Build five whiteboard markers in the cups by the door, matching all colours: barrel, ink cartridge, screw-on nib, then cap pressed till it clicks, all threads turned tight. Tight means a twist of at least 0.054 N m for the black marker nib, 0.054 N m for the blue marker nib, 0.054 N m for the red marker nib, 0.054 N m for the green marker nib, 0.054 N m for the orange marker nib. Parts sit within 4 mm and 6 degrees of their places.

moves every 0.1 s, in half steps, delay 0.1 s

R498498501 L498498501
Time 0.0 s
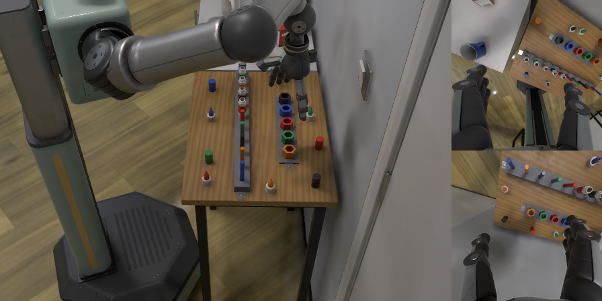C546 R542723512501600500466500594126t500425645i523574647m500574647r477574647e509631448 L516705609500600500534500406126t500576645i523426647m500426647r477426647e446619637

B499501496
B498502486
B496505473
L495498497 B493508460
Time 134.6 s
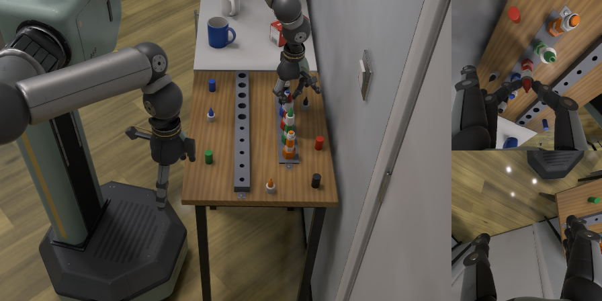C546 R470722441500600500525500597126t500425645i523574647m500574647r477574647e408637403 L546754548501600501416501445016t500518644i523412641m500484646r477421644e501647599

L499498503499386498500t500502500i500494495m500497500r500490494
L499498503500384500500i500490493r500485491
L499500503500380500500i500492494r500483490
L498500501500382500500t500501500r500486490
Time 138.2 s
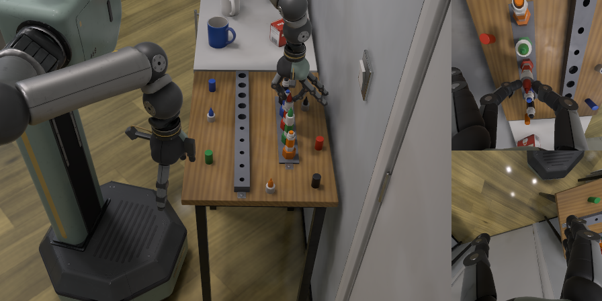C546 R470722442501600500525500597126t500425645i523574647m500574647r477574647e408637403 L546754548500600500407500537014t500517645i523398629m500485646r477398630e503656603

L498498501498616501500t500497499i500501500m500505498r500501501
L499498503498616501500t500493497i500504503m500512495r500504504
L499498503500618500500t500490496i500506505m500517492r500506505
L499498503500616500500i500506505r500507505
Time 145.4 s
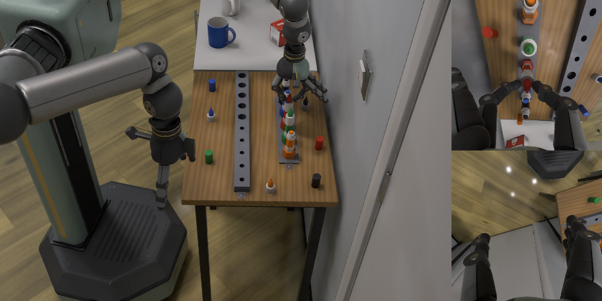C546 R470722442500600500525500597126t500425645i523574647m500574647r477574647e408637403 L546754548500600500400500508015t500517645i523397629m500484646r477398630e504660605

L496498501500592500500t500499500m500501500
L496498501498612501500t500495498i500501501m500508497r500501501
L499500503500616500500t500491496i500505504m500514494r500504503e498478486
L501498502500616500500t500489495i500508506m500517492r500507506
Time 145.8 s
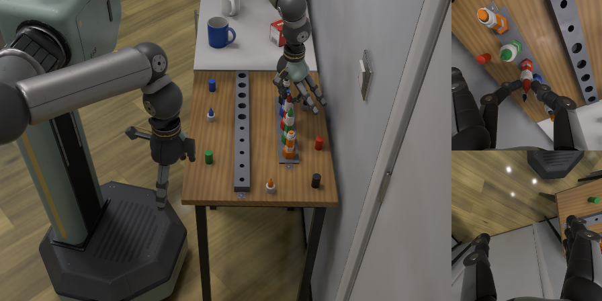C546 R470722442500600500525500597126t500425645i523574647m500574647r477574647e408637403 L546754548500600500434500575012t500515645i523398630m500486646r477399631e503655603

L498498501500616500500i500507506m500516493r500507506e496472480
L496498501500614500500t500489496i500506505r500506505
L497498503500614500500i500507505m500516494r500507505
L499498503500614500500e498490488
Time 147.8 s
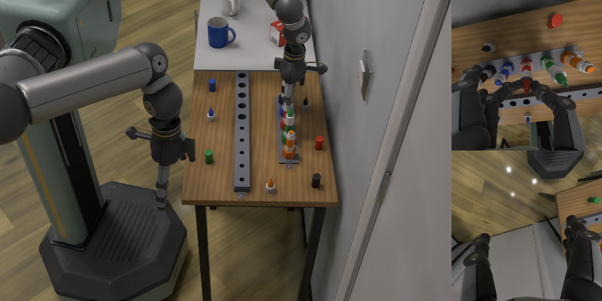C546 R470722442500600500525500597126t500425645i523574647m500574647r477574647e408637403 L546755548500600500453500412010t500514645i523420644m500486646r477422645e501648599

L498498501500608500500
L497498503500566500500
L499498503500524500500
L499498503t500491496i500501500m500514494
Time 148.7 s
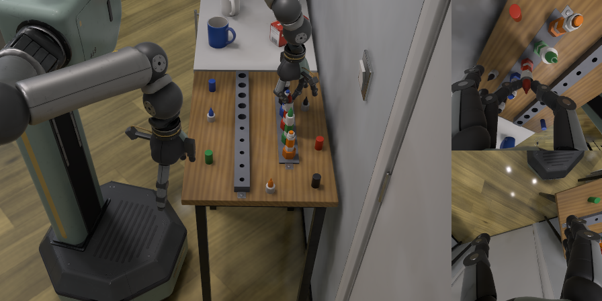C546 R470722441500600500525500597126t500425645i523574647m500574647r477574647e408637403 L546755548500600500415500447012t500516645i523422645m500485647r477423646e501644597

Lt500501500
L498500501499504498500
L498500501499496498500t500503500m500498500
L497498503500456500500t500505500m500496500
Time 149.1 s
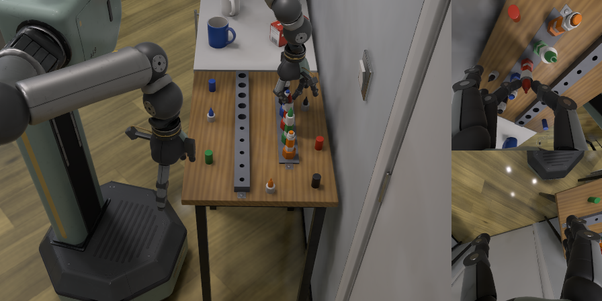C546 R470722441500600500525500597126t500425645i523574647m500574647r477574647e408637403 L546755548501600500414501449015t500517645i523422645m500484646r477423646e500644597

L499498503500414500500e511538515
L499498503500394500500i500489494m500498500r500489494
L499500503500394500500i500486492m500499500r500483490
L498498501500392500500i500486492r500483489
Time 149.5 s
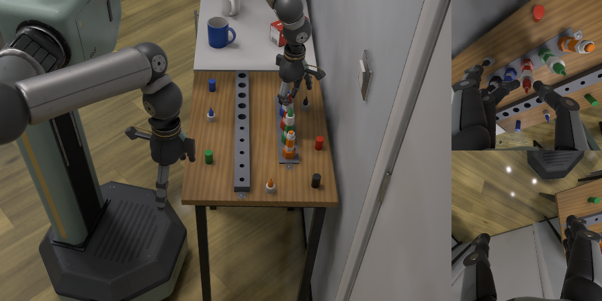C546 R470722442500600500525500597126t500425645i523574647m500574647r477574647e408637403 L546755548500600500460500408022t500521645i523417643m500481646r477418643e502651601

L496498501500390500500i500487491r500487491
L496498501500390500500i500490492r500490492e504520501
L499500503502392499500i500492494r500493495
L498498501502390499500i500494495r500495496
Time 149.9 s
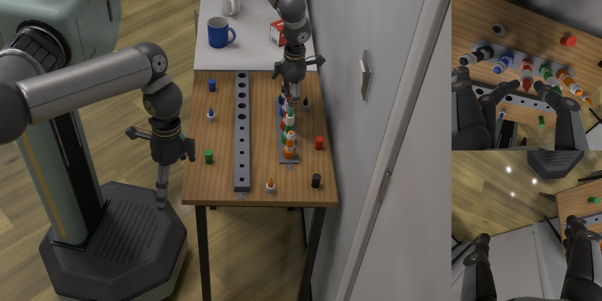C546 R470722442500600500525500597126t500425645i523574647m500574647r477574647e408637403 L546755548500600500540500408023t500521645i523402633m500480646r477402632e503656603

L498498501500392500500r500497498
L499498503499390498500e501504497
L499500503500392500500e500494494
L498498501500390500500e500496494
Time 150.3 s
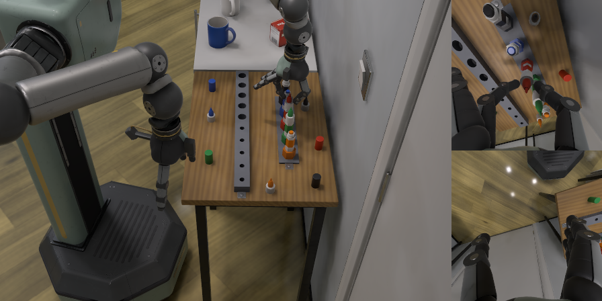C546 R470722442500600500525500597126t500425645i523574647m500574647r477574647e408637403 L546755549500600500594500467023t500521645i523397629m500480646r477397629e503658604

L498498501500390500500e501502496
L498498501500390500500e501502496
L498498501500390500500e501506497
L497498503500392500500e501504497
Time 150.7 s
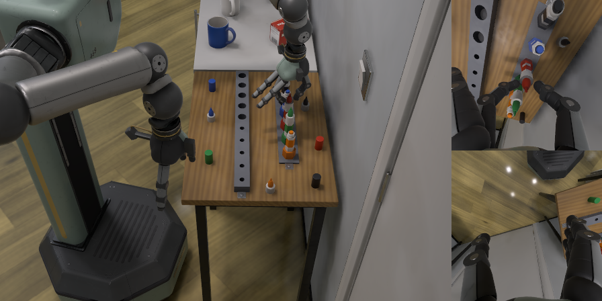C546 R470722441500600500525500597126t500425645i523574647m500574647r477574647e408637403 L546755548499600500588501547023t500521645i523397629m500480646r477398629e503658604

L497498503502390499500e501506497
L499498503502392499500e501502496
L498500501500398500500e501500496
L498500501500436500500
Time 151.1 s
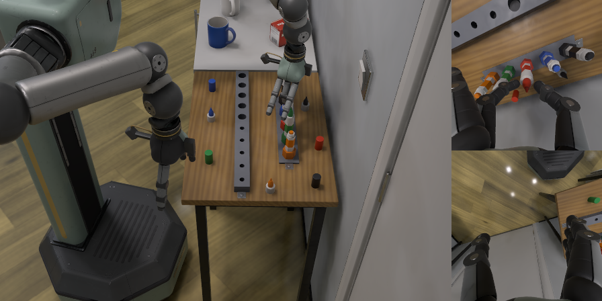C546 R470722442500600500525500597126t500425645i523574647m500574647r477574647e408637403 L546755548500600500527500596023t500521645i523397629m500480646r477398629e503658604

hold
hold
L499498503500500500500
Lt500498500m500501500
L497498503499502498500t500495500m500505500
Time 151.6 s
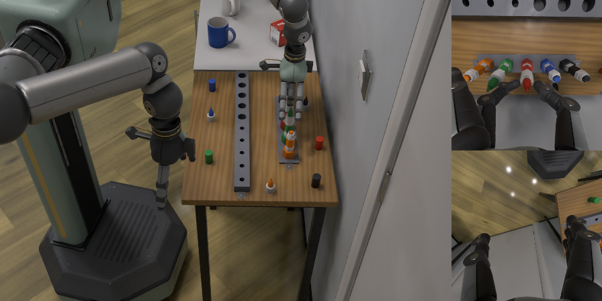C546 R470722441500600500525500597126t500425645i523574647m500574647r477574647e408637403 L546755548500600500508500600023t500521645i523397629m500480646r477398629e504658604

L497498503499504498500
L496498501500504500500t500495500m500505500
L498498501500512500500t500495500m500505500
L499498503500550500500t500497499m500504499
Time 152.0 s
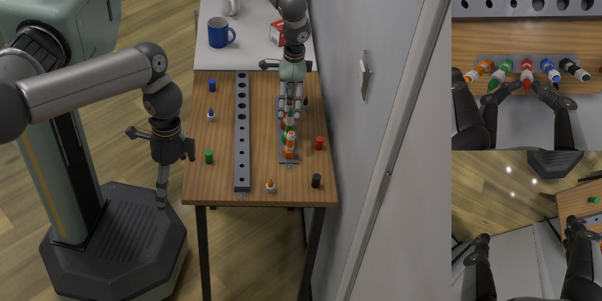C546 R470722442500600500525500597126t500425645i523574647m500574647r477574647e408637403 L546755548500600500513500599014t500516645i523397629m500485647r477398629e503658604

L499498503498590501500t500492497i500502502m500512495r500502502
L498500501498610501500t500488494i500506505m500520490r500505505e497476484
L498498501500614500500t500486494i500508506m500522490r500508506
L498498501500614500500t500486494i500507506r500507506
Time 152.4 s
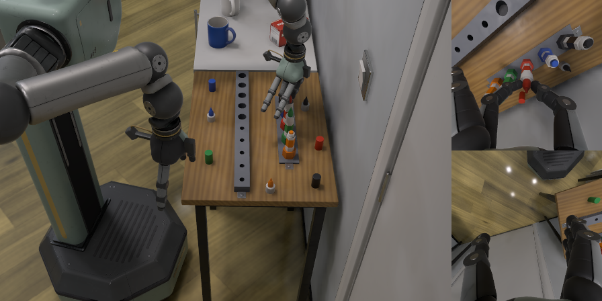C546 R470722442500600500525500597126t500425645i523574647m500574647r477574647e408637403 L546755548500600500578500563010t500515644i523402633m500487646r477402633e503653602

L498498501500612500500i500506505r500506505
L499498503500616500500i500507505r500507505e499492490
L499498503500616500500m500521490e501504496
L499498503498614501500e502508499
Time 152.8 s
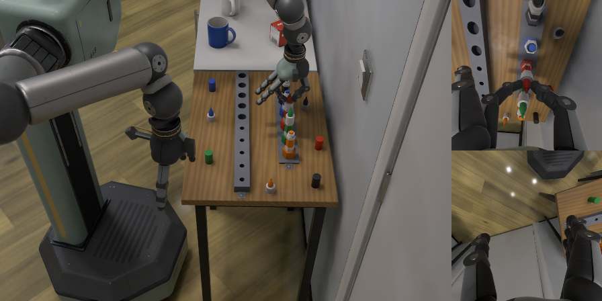C546 R470722441500600500525500597126t500425645i523574647m500574647r477574647e408637403 L546755548500600500598500483010t500515644i523410639m500487646r477410639e502651601

L497498503498614501500i500504502r500504502e501500496
L496498501500612500500i500505503r500504503e503506495
L498498501500614500500r500505503e503508495
L499500503500612500500i500505502
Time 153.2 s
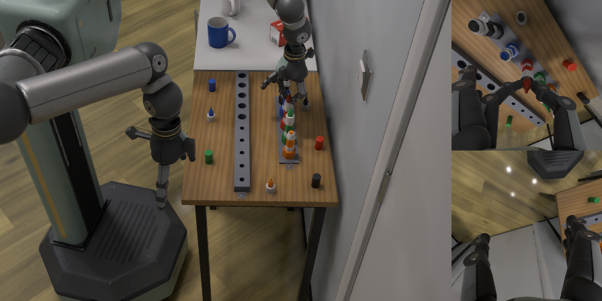C546 R470722441501600500525500597126t500425645i523574647m500574647r477574647e408637403 L546755548499600500552501414010t500515644i523415642m500487646r477414642e502651601

L499500503500612500500i500503501r500499499e501502496
L498498501498600501500i500502501r500500499
L499498503498586501500i500504502r500501500e503510501
L496498501500570500500
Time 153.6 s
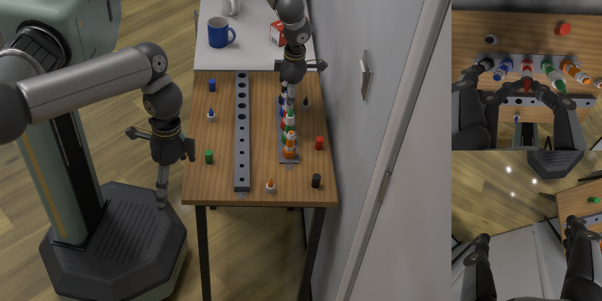C546 R470722441500600500525500597126t500425645i523574647m500574647r477574647e408637403 L546755548500600500479500402010t500515644i523418644m500487646r477416642e502651601

L497498503500554500500i500503501r500505502
L499498503500532500500
hold
Li500501500r500503501
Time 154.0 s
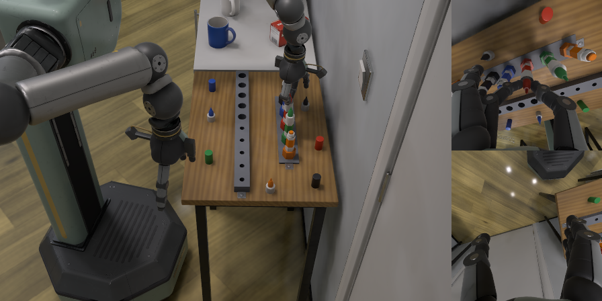C546 R470722441500600500525500597126t500425645i523574647m500574647r477574647e408637403 L546755548500600501454501411010t500515644i523422645m500487646r477421644e502650600

hold
L497498503500504500500t500485493m500523489r500501501
L496498501500530500500t500483493m500525488
L498498501500556500500
L497498503498560501500m500525487
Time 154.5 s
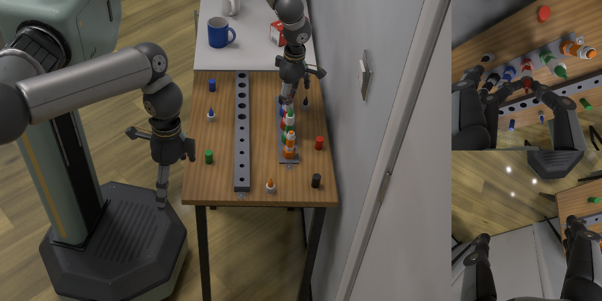C546 R470722441500600500525500597126t500425645i523574647m500574647r477574647e408637403 L546755548500600501442501419010t500514644i523423645m500487646r477422645e502649599

L497498503498550501500
L497498503500528500500
hold
hold
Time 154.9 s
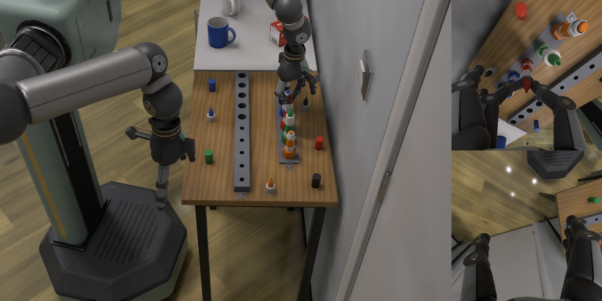C546 R470722441500600500525500597126t500425645i523574647m500574647r477574647e408637403 L546755548500600500421500439010t500514645i523423645m500487646r477422645e501647599

Lt500487494m500520491
L498496501t500496499m500507498
Lt500501500m500499500
L498494501
Lt500501500
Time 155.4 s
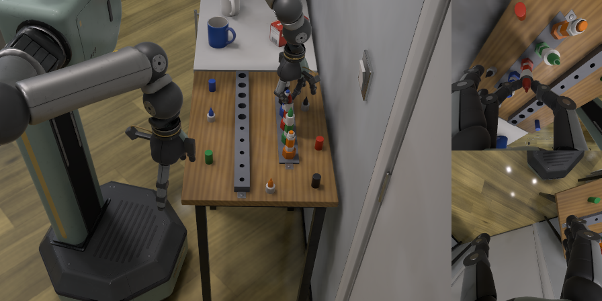C546 R470722442500600500525500597126t500425645i523574647m500574647r477574647e408637403 L546755548500600501421500439013t500516645i523423645m500485647r477422645e501647599

L499492503m500500499
L499476503t500503500i500498499m500498500r500498499
L495458504500496500500t500508500i500490495m500493500r500491495
L475446506499468498500t500512499i500486493m500489500r500486492
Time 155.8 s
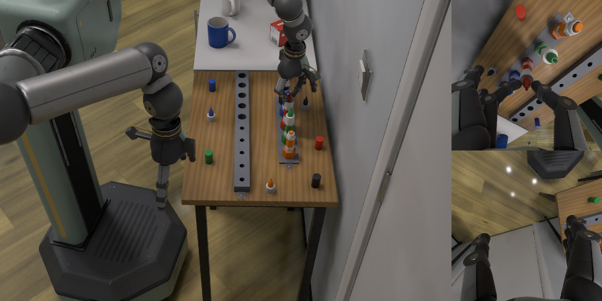C546 R470722441500600500525500597126t500425645i523574647m500574647r477574647e408637403 L546750548500600500421500439018t500518645i523421644m500483646r477420644e500644600

L451446510500436500500t500512500i500482490m500488500r500481488
L423464515500416500500i500485490r500485490
L401488519500404500500i500489491r500489492
L395502519500400500500r500494495
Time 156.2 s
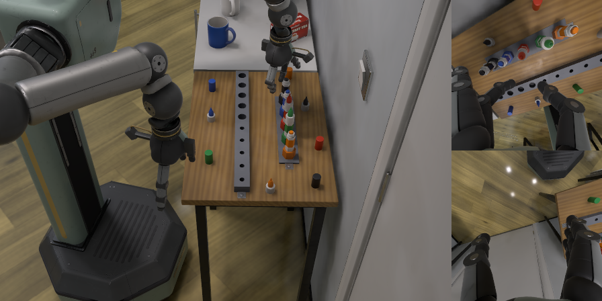C546 R470722441501600500525500597126t500425645i523574647m500574647r477574647e408637403 L530742551500600500468500405040t500529645i523403634m500471646r477402633e498642612

L395510519500398500500i500493494r500496497
L393516520501396502500e494520540
L395522519501396502500e495520531
L398532516500398500500i500498498e501526523
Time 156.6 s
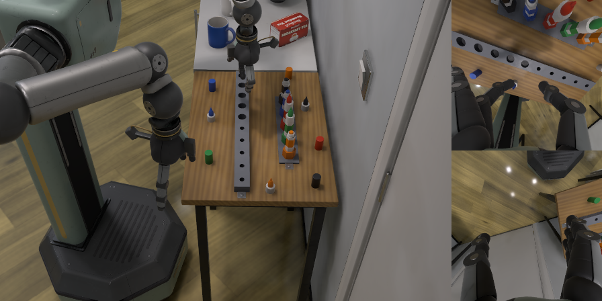C546 R470722442500600500525500597126t500425645i523574647m500574647r477574647e408637403 L508745555500600500543500410041t500530645i523397629m500471646r477398629e496647622

L402544517500398500500e506534517
L418558514500398500500e511544503
L432572512501400502500e516552497
L454570509499416503500
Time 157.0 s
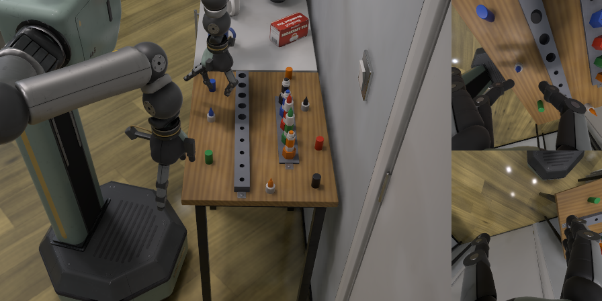C546 R470722442500600500525500597126t500425645i523574647m500574647r477574647e408637403 L490758558500600500593500464041t500530645i523397629m500471646r477398629e498656624

L475558506500436500500
L489538504500460500500
L496520501500480500500
L498508501
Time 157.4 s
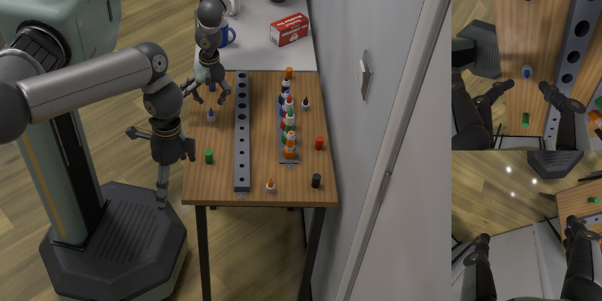C546 R470722442500600500525500597126t500425645i523574647m500574647r477574647e408637403 L486767559500600500600500497041t500530645i523397629m500471646r477398629e500663623

L498502501500498500500
hold
hold
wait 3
L498512501t500496500m500503500
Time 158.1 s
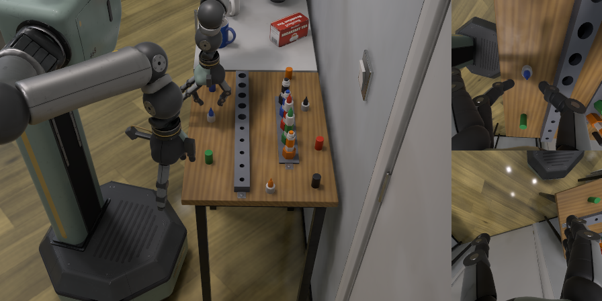C546 R470722442500600500525500597126t500425645i523574647m500574647r477574647e408637403 L486768559499600500600501498041t500530645i523397629m500471646r477398629e500663623

L498528501t500493500m500507500
L499538503t500490500m500510500
L498536501t500488500m500512500
L498528501t500489500m500511500
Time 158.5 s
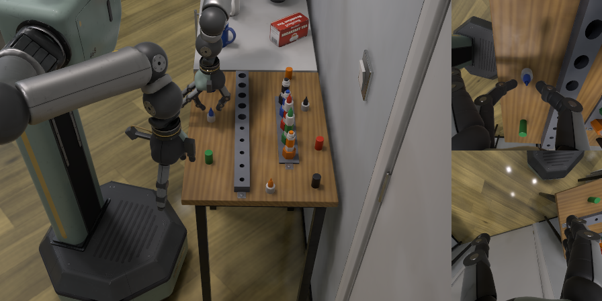C546 R470722442500600500525500597126t500425645i523574647m500574647r477574647e408637403 L486775559499600500600501498025t500522645i523397629m500479647r477398629e501669621

L499518503t500496499i500501501m500505499
L498510501t500499500i500500499m500501500
L498502501t500499500i500500499m500500501
Lt500495499i500501501m500507498
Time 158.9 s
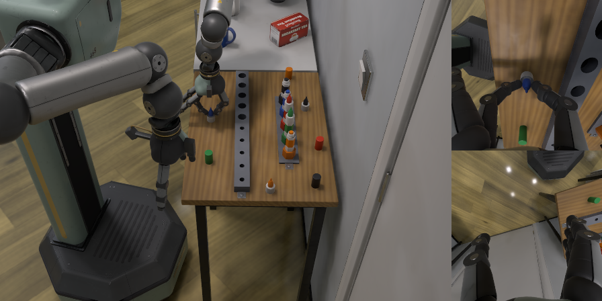C546 R470722442500600500525500597126t500425645i523574647m500574647r477574647e408637403 L486778559499600500600501498015t500517645i523398629m500484647r477398629e501671621

Lt500491497i500502502m500514495r500504503
Lt500488495i500505504m500518492r500506505
Li500506505r500506505
L498496501500498500500t500489496i500506505r500506505
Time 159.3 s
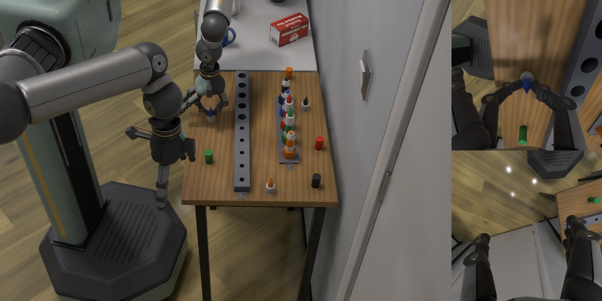C546 R470722442500600500525500597126t500425645i523574647m500574647r477574647e408637403 L486778559499600500600501498011t500515644i523401632m500487646r477402633e501671621

L501478502500490500500i500506505r500506505
L503458501500476500500i500507505r500507505e496472508
L509438503500454500500i500507504r500507505e492460513
L520422504499434498500i500507504r500504503e487454519
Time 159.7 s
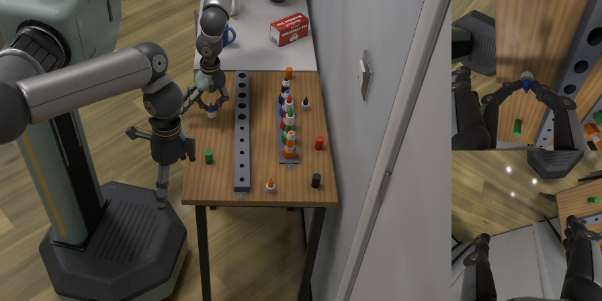C546 R470722442500600500525500597126t500425645i523574647m500574647r477574647e408637403 L488769559499600500598501517010t500515644i523409638m500487646r477410639e500665623

L539418504499420498500i500507504r500504502e484452522
L558424504500414500500i500507504r500501501e483440518
L576434507501410502500e484448509
L587446508500410500500i500506503r500502501e487456500
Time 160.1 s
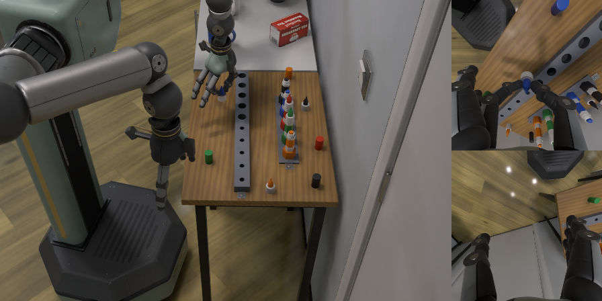C546 R470722442500600500525500597126t500425645i523574647m500574647r477574647e409637403 L500753560500600500569501572010t500515644i523417642m500487646r477412641e496653627

L592462510500410500500i500506503r500501500e493468492
L597470508500410500500e500482487
L600480510500410500500r500502501e507500483
L600486510501412497500r500505502e513508475
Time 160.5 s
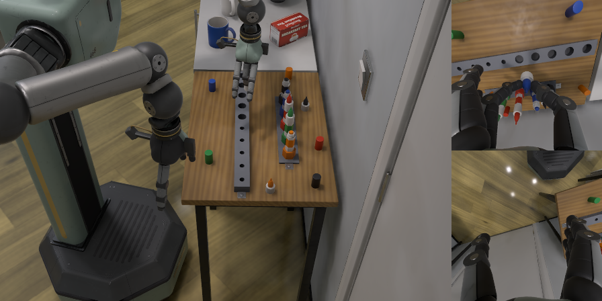C546 R470722442501600500525500597126t500425645i523574647m500574647r477574647e408637403 L521746561499600499507501600010t500515644i523422645m500487646r477414641e496649626

L600492510501412497500e517512467
L597496508500412500500e516500457
L578506508500428500500r500505502e514500458
L556512505501448497500
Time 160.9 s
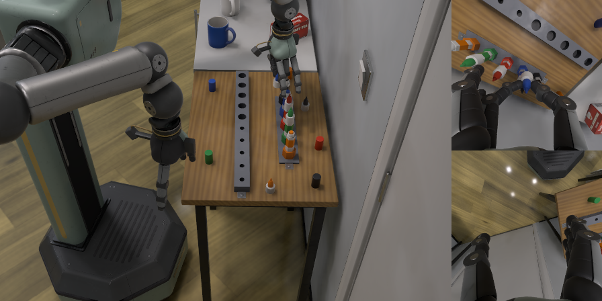C546 R470722442500600500525500597126t500425645i523574647m500574647r477574647e408637403 L542746563499600500448500585010t500515644i523422645m500487646r477419644e499650618

L530514503501466497500
L509512503499482498500
L501506504
L499500503499498498500
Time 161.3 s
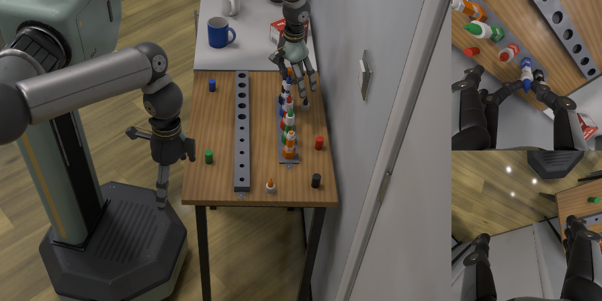C546 R470722442501600500525500597126t500425645i523574647m500574647r477574647e408637403 L546749563500600500434500575010t500515644i523423645m500487646r477423645e500652616

hold
hold
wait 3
L498502501
L497506499
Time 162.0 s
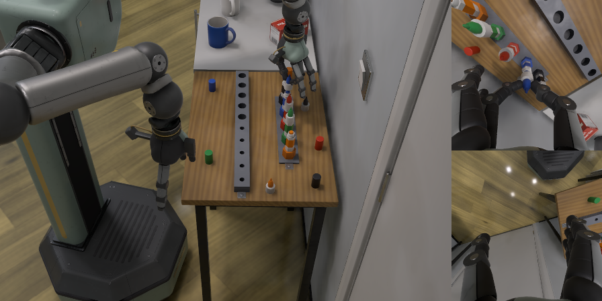C546 R470722442500600500525500597126t500425645i523574647m500574647r477574647e408637403 L547749563500600500434500575010t500515644i523423645m500487646r477423645e500653616

L497508499
L498510501
L498510501
L496510501
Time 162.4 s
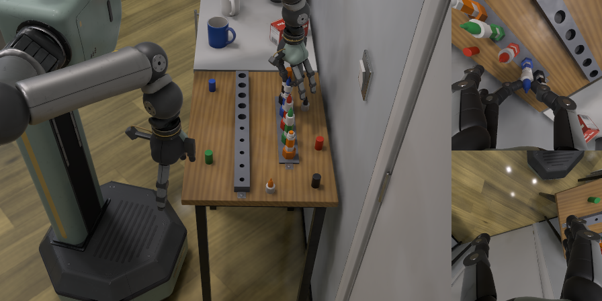C546 R470722442500600500525500597126t500425645i523574647m500574647r477574647e408637403 L547751563500600500434500575010t500515644i523423645m500487646r477423645e500654616

L498510501
L499510503
L499508503
hold
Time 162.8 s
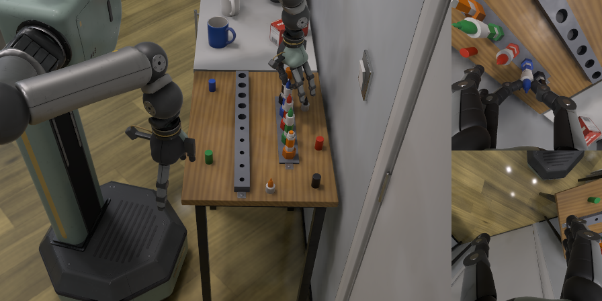C546 R470722442500600500525500597126t500425645i523574647m500574647r477574647e408637403 L547753563500600500434500575010t500515644i523423645m500487646r477423645e501655616

L498502501
L498498501
hold
hold
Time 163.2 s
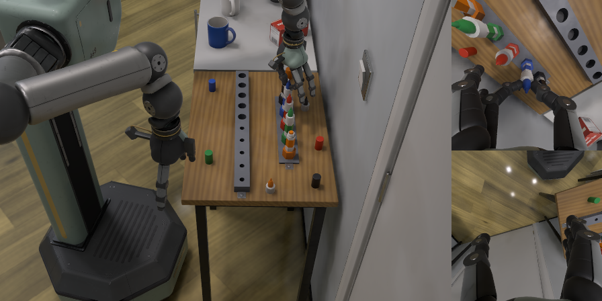C546 R470722442501600500525500597126t500425645i523574647m500574647r477574647e408637403 L547754563500600500434500575010t500515644i523423645m500487646r477423645e501655616

hold
hold
hold
L498500501498550501500
L498500501498598501500
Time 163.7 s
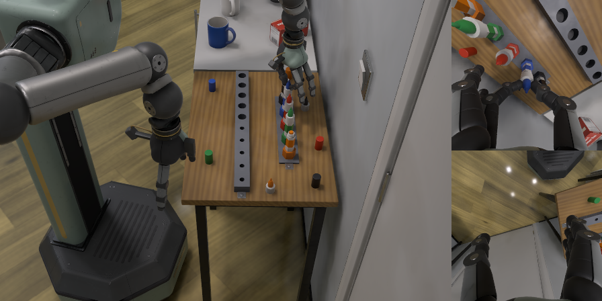C546 R470722442500600500525500597126t500425645i523574647m500574647r477574647e408637403 L547754563500600499445501584010t500515644i523423645m500487646r477423645e501655616

L496500501500614500500e498476486
L498500501500616500500
L499500503500616500500
L499500503498616501500e501494489
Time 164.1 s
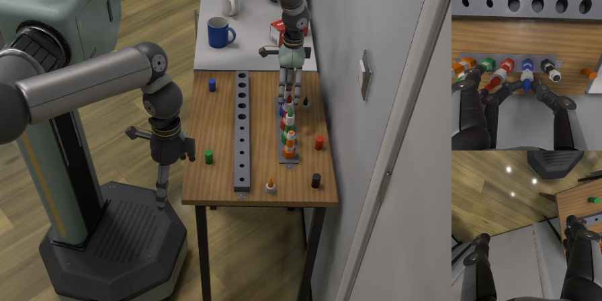C546 R470722441501600500525500597126t500425645i523574647m500574647r477574647e408637403 L546754563500600500528501596010t500515644i523423645m500487646r477423645e500650613

L498498501498616501500e504506492
L498500501500618500500e504506492
L499500503500616500500e502502493
L498498501500618500500e503508497
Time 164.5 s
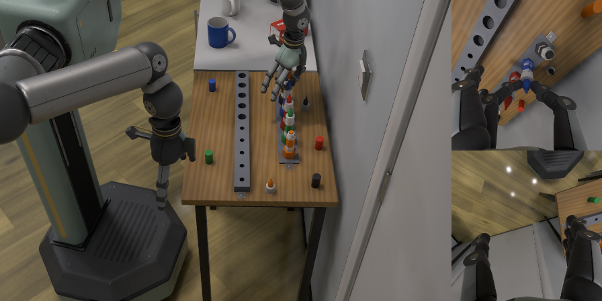C546 R470722442500600500525500597126t500425645i523574647m500574647r477574647e408637403 L546754563499600500592501539010t500515644i523423645m500487646r477423645e500650613

L498498501500616500500
L498500501500614500500t500488495m500515494e503506495
L498500501498616501500
L499498503498616501500e501502497
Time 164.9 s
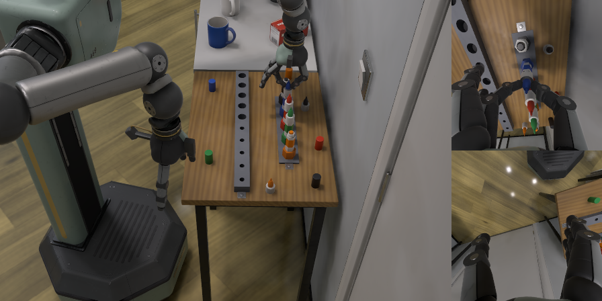C546 R470722442500600500525500597126t500425645i523574647m500574647r477574647e408637403 L546754563499600501589501454010t500515644i523423645m500486646r477423645e500650612

L498498501500616500500e502506499
L498500501500616500500
L498500501500616500500e501504497
L498498501498616501500
